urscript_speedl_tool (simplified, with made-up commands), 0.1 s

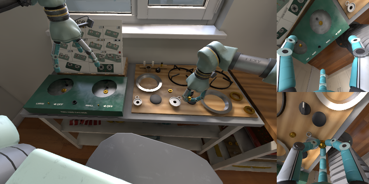R 254 469 364, 0 100 0, -4 0 -100, 17, tips 0 -17 146, 13 8 146, -15 9 146. L -238 278 406, 0 100 0, 96 0 -29, 142, tips 0 82 147, 71 -41 147, -71 -41 147. Base. Head 17 49. Camera 563, 0 76 65, 100 0 0

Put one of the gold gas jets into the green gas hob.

right: speedl(in_tool([-0.040, -0.047, -0.010, 0.00, -0.02, -1.90]), a=5)
right: rq_move(251)
right: set_thumb([0.000, 0.000, 0.000])
right: set_index([0.000, 0.000, 0.000])
right: set_middle([0.000, 0.000, 0.000])
left: speedl(in_tool([0.000, 0.000, 0.000, 0.00, 0.00, 0.00]), a=5)
left: rq_move(0)
left: set_thumb([0.000, 0.000, 0.000])
left: set_index([0.000, 0.000, 0.000])
left: set_middle([0.000, 0.000, 0.000])
set_base([0.000, 0.000, 0.00])
set_head([0.00, 0.00])
